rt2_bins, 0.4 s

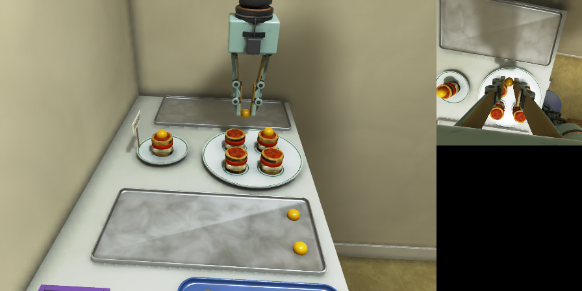R 563 -483 113, 0 -2 -100, -100 -3 0, 27. Camera 621 340 521, 2 -83 -55, -100 -4 3

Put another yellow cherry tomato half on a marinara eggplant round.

0 146 161 126 128 128 128 217
